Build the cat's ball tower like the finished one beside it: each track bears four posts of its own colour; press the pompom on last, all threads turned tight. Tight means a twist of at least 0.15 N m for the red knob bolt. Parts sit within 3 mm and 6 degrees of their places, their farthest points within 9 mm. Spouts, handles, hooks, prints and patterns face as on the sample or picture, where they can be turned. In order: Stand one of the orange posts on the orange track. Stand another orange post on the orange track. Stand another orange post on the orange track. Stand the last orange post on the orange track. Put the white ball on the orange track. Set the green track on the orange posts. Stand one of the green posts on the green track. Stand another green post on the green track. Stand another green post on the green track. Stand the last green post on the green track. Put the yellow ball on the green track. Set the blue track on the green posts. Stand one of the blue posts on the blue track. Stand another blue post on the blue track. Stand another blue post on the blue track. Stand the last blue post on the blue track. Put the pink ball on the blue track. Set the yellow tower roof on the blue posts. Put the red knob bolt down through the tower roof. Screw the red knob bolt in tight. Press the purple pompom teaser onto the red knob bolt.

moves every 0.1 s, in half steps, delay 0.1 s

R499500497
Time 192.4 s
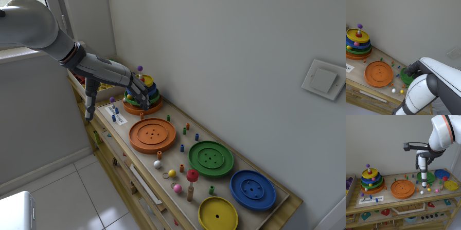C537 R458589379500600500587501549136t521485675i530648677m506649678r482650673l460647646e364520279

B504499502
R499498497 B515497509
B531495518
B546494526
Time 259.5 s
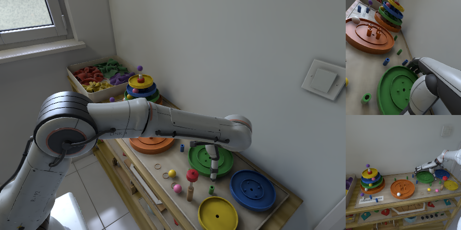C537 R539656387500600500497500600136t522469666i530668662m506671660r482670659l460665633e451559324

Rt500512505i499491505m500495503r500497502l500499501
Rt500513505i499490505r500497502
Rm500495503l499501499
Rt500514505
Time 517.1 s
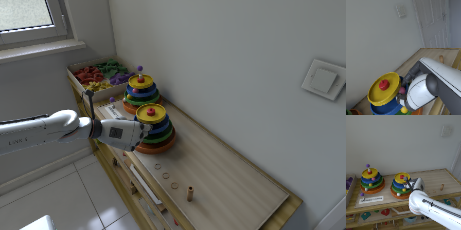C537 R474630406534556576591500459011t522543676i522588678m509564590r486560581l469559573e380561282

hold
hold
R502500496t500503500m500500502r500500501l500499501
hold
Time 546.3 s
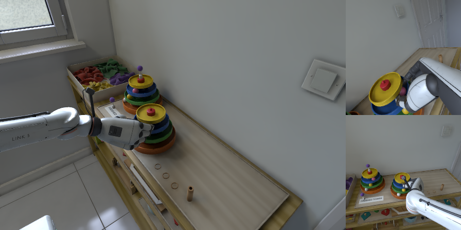C537 R474630408536556575590500456017t521539677i521594678m509561605r486557594l469555584e381561284

Rt500505500i500496500
R501500498t501504500i501495500
Rt501504500
Rt501501500i500498500
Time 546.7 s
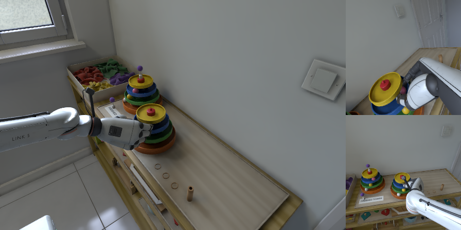C537 R474630408536556575590500456011t521544677i522590678m509561606r486557594l469555584e381561284

Rt501504499i500497499m500501499r500500499
Rt501507498i501493498m500500496r500500496l501501497
Rt501510497i501491497m500499495l501501496
Rt501507498i501495498m500500495r500500496l501501496
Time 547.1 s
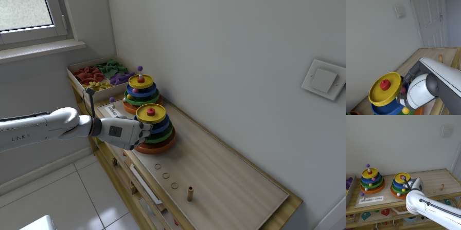C537 R474630408536556575590500456009t521544676i522588678m509561602r486557590l470556582e381561284

Rt501504499i500498499m500500495r500500496l501501497
Rm500500496r500501496l500501497
Rm500500496r500501497l500501497
Rm500501497r500501497
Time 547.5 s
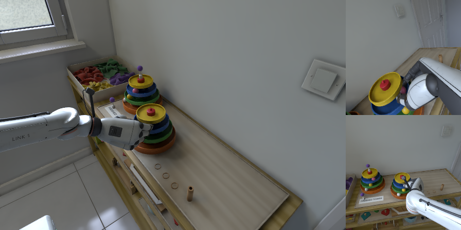C537 R474630408536556575590500456010t521544676i522589677m509562596r486558586l470558577e381561284

hold
Rt501503499m499500500r500501500
R499498497m500500501l501499501
R498498495i500498500m500500502
R497498494r499500501
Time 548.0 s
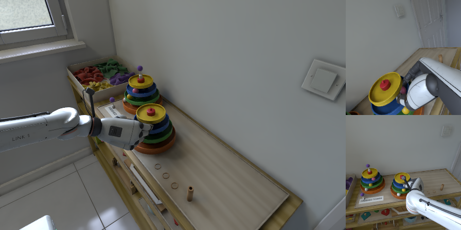C537 R474630408536556575590500456010t521544676i522589677m509562595r486559585l470557577e381561283

hold
R499500497t500502500i500497499
Rl500500501
Rt500501500m500500501r500500501
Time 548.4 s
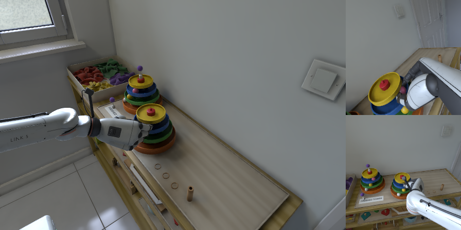C537 R473630407536556575590500456010t521545676i522590678m509562596r486559586l470557578e381561283

Ri500498500m500500502
Rt500501500i500499500m500500501
Rt500501500i500499500m500500499r500500499l500500499
Rt500499500i500501500
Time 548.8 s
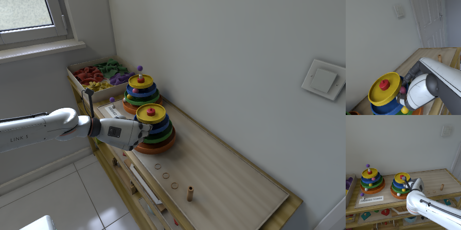C537 R473630407536556575590500456010t522544677i522590678m510562597r486559587l469557578e381561283

Rt500498500i500502500
hold
Rl501500500
Rt500498500m500500503r500500503l501500502
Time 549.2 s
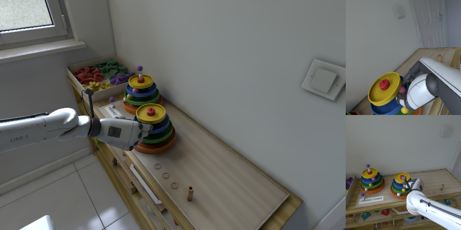C537 R473630407536556575590500456013t522542677i522591678m510562596r486558586l469557578e381561283

Rt500498500m500499505l501498504
Rt500498500i499501500m499498505r500501504l501498504
Rm499500503r500500503l500500502
Rm500501503r500500503l500500502
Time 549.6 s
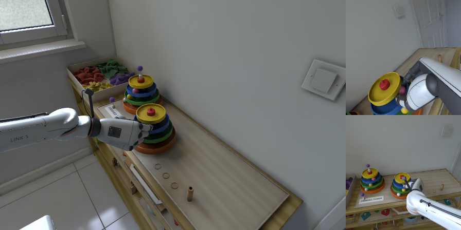C537 R473630407536556575590500456015t521540677i522593678m509560601r486559590l470555582e381561283

Rm500501502r500499502
Rl501500501
Rr500499501
hold
R499498497
R498496495
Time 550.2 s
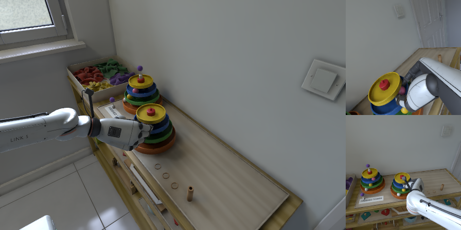C537 R473630407536556575590500456016t521540677i521593678m509561603r486557593l470556583e381561283

R498494492m500501501
R497492489r500500501l500500501
R494488486m500500502
R491484479
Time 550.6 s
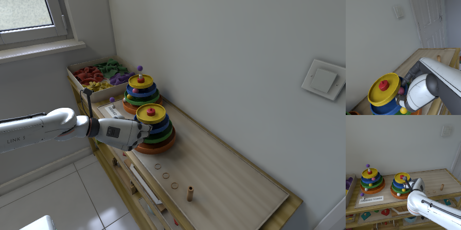C537 R472629405536556575590500456016t521540677i521593678m509562604r486557593l470555584e379561280

R487480473
R484476466
R487478473
R494490486
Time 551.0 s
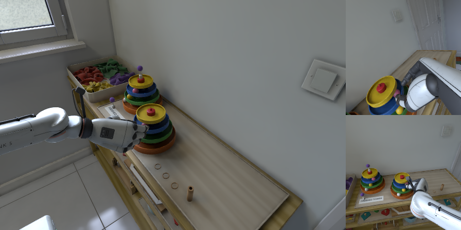C537 R469624399536556575590500456016t521540677i521593678m509561605r486557594l469555584e376563272

hold
hold
Ri501500500m499501500
Rt500498501i501503501m499500502
Rt500487503i501516503m498501516
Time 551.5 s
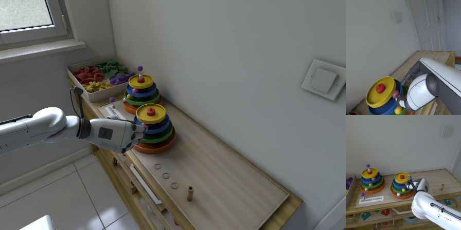C537 R469624399536556575590500456017t521540677i522594678m509562606r486557594l469555584e376563271

Rt500468503i502534503m498516546
Rt500455499i506543499m498558564
Rt500460495i509534496m501575550
Ri509519496m502563520
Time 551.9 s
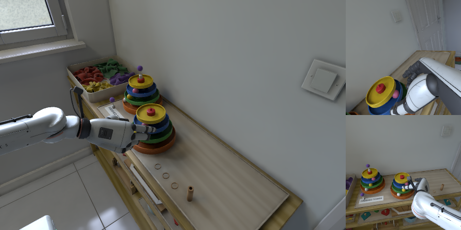C537 R469624399536556575590500456114t521493678i529642679m506616676r486557594l469555584e376563271

Ri505507498m502533502
Rm501513499
hold
hold
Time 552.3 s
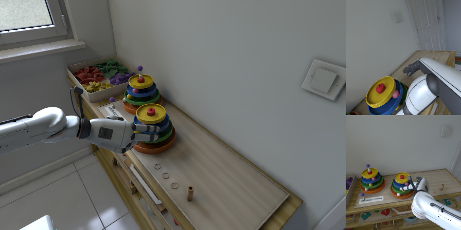C537 R469624399536556575590500456136t521484675i534649677m509649678r486557594l469555584e376563271

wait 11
R500476500t500511502i500495501m500495500
R499452502498498499500t500517502i500490501m500490500
R492434514494492499500t500516501i500487500m500488500
R484434530488484498500t500511500i500489500m500488500
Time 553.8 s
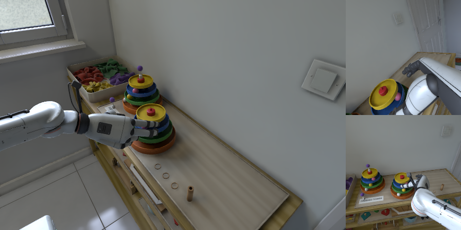C537 R468616400535557574591499458116t521501677i533637678m509639678r486557594l469555584e375564270

R476448549482478495500t500511500i500489500m500488500
R470470561479474493500t500513500i500488500m500488500
R466486568479470493500t500512500i500489500m500488500
R463494569479470493500t500510500i500489500m500488500
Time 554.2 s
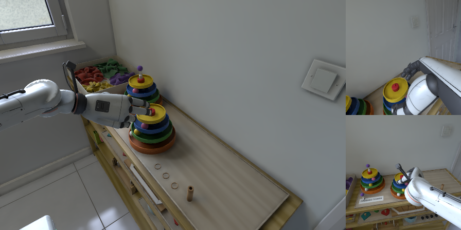C537 R462608410525566571596491474089t521514677i533623678m509625678r486557594l469555584e378563273

R464498567480470494500t500509500i500488500m500488500
R463498569480470494500t500508500i500488500m500488500
R463498569480470494500t500508500i500488500m500488500
R462498571479470493500t500509500i500488500m500488500
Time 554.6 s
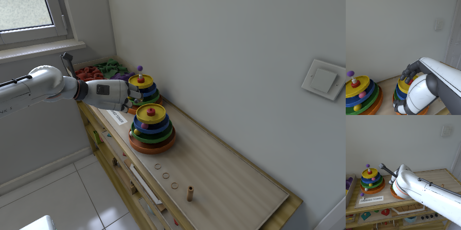C537 R454609425514576563599485497062t521525677i533608678m509609678r486557594l469555584e382561282

R463496569480472494500t500510500i500488500m500488500
R463498569480472494500t500509500i500494500m500495500
R462498571480470494500t500504500i500496500m500496500
R463498569480470494500t500500499m500499500
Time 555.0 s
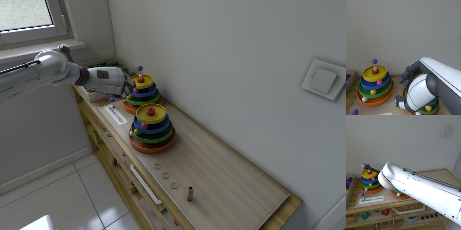C537 R444609443504587549595482524038t521537677i534595678m509597678r486557594l469555584e386560298

R463496569480470494500t500504499i500497499m500496499r500500499l501500499
R462498571480470494500t500502500i500500499m500499500r500500501l501500500
R462498571480470496500t500504499i500498499m500498499r500500499
R462500571480472496500t500499500i500501500m500501500r500500501l500500501
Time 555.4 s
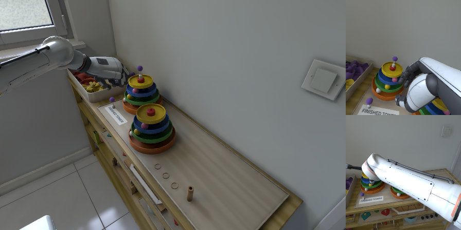C537 R435610457498594534586484548033t521540676i534593677m509594678r486557594l470555584e390562314

R462500571480472494500i500501501
R462504571480472494500
R463516569480470494500
R465532561480470494500
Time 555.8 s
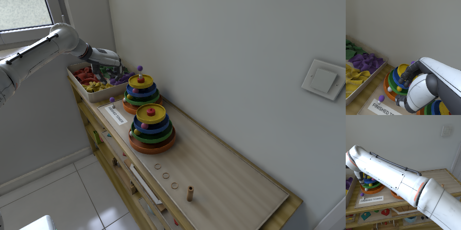C537 R427611470497598520576489565035t521538676i534594678m509595677r486557594l470555585e391567329

R474550548480470494500
R484564530482474495500
R491574516486478497500
R497576505490484497500
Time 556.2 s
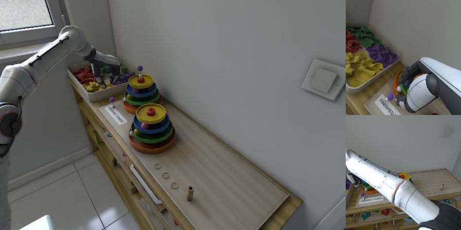C537 R422626479499600502558499581035t521538676i534594678m509595677r486557594l470555585e393577346

R501566498
R502552496
R500526496
hold
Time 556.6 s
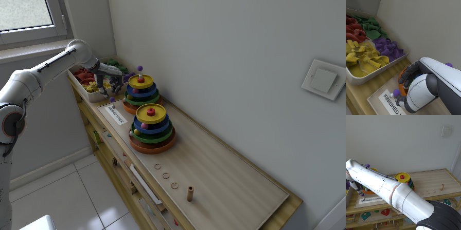C537 R422637479500600500556500583035t521538676i534594678m509595677r486557594l470555585e393577346

hold
hold
R499516497
R500530496
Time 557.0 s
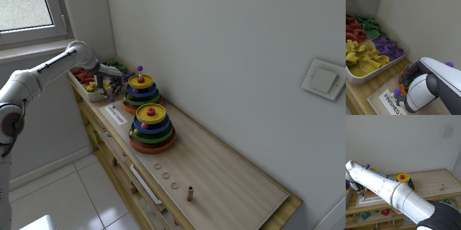C537 R422638479500600500556500583035t521538676i534594678m509595677r486557594l470555585e393577346

R499534497
R499524497500500500500
R499512497
hold
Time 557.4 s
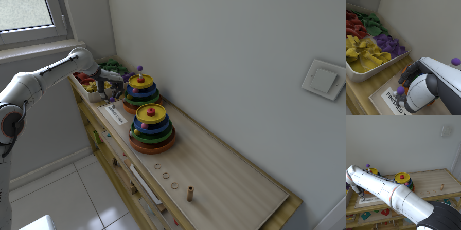C537 R422644479500600500556500583035t521538676i534594678m509595677r486557594l470555585e393577346

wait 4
R499496497
hold
hold
hold
Rt500504501i500494500m500496501
hold
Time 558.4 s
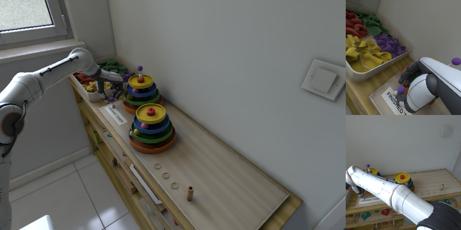C537 R422644479500600500556500583033t521539677i534593678m509594678r486557594l470555585e393577346

Rt500505500i500494500m500495500
Rt500506500i500494500m500494500
Rt500506500i500494500m500494500
Rt500505500i500494500m500494500
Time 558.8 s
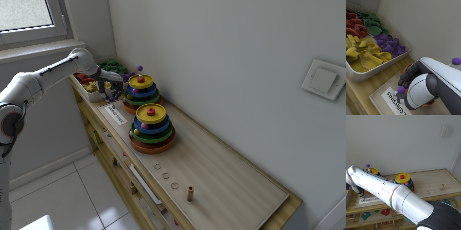C537 R422644479500600500556500583019t522545677i534585679m509587679r486557594l470555585e393577346

Rt500503499i500498499m500498499
Rt500509497i499497498m500496497r500500497l500500498
Rt501515495i499495497m500494496r500500496l501500496
Rt501516495i499493498m500492497r500500496l501501496
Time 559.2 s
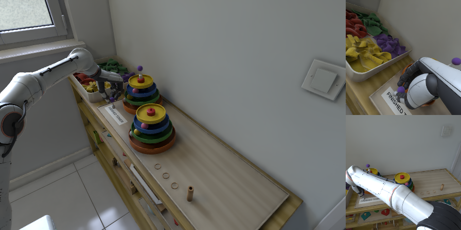C537 R422644479500600500556500583016t522547677i534583678m509586678r486557592l470555583e393577346

Rr500500496l501501496
Rr500500496l501501496
Rr500500496
Rr500501496l500501497
